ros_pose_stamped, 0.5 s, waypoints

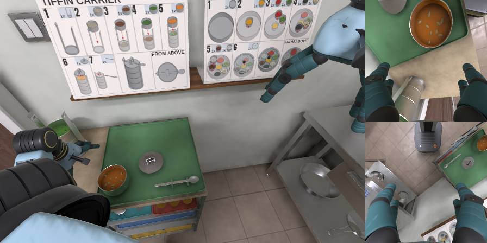R 410 -27 1306, 0 0 -100, 0 100 0, 112, tips 19 -66 131, 19 66 131, -19 66 131, -19 -66 131. L 191 521 928, 22 14 -97, -94 -22 -24, 112, tips 18 75 126, 19 -75 126, -19 -75 126, -19 74 126. Base. Head 31 47. Camera 120 43 1487, 58 36 -73, 52 -85 0
right_pose: {position: {x: 0.4104, y: -0.0270, z: 1.3065}, orientation: {x: 0.000, y: -1.000, z: 0.001, w: 0.001}}
right_gripper: {position: 0.1117}
right_thumb: {thumb_x: 0.0186, thumb_y: -0.0658, thumb_z: 0.1312}
right_index: {index_x: 0.0186, index_y: 0.0657, index_z: 0.1312}
right_middle: {middle_x: -0.0186, middle_y: 0.0657, middle_z: 0.1312}
right_ring: {ring_x: -0.0186, ring_y: -0.0657, ring_z: 0.1312}
left_pose: {position: {x: 0.1913, y: 0.5208, z: 0.9281}, orientation: {x: -0.781, y: 0.611, z: -0.043, w: 0.122}}
left_gripper: {position: 0.1117}
left_thumb: {thumb_x: 0.0183, thumb_y: 0.0750, thumb_z: 0.1256}
left_index: {index_x: 0.0186, index_y: -0.0752, index_z: 0.1258}
left_middle: {middle_x: -0.0186, middle_y: -0.0751, middle_z: 0.1258}
left_ring: {ring_x: -0.0186, ring_y: 0.0745, ring_z: 0.1259}
base: {forward: 0.0000, left: 0.0000, turn_left: 0.000}
head: {pan: 0.548, tilt: 0.818}

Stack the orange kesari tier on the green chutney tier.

right_pose: {position: {x: 0.4106, y: -0.0274, z: 1.3064}, orientation: {x: 0.000, y: -1.000, z: 0.000, w: 0.000}}
left_pose: {position: {x: 0.2261, y: 0.4319, z: 0.8895}, orientation: {x: -0.762, y: 0.639, z: -0.041, w: 0.094}}
left_gripper: {position: 0.1114}
left_thumb: {thumb_x: 0.0183, thumb_y: 0.0752, thumb_z: 0.1252}
left_index: {index_x: 0.0186, index_y: -0.0753, index_z: 0.1257}
left_middle: {middle_x: -0.0186, middle_y: -0.0751, middle_z: 0.1257}
left_ring: {ring_x: -0.0186, ring_y: 0.0751, ring_z: 0.1252}
base: {forward: 0.0001, left: 0.0000, turn_left: 0.000}
